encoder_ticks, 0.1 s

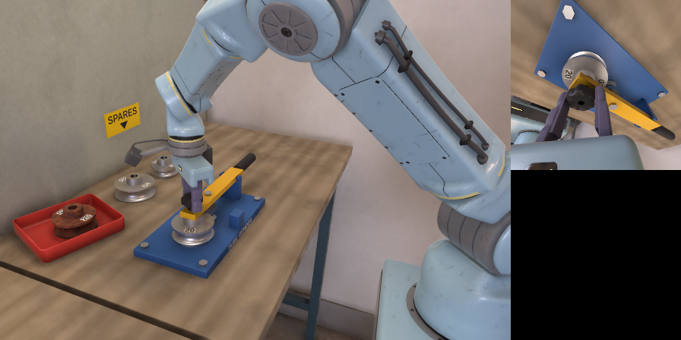R joints -38 44 -58 106 28 66 72, 549 -11 94, 0 0 -100, 75 -66 0, 37. Torso joints 505. Base. Camera 227 547 446, 30 -86 -42, -94 -34 4
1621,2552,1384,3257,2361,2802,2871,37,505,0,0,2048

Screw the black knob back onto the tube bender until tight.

1582,2600,1292,3274,2413,2868,3112,0,505,0,0,2048
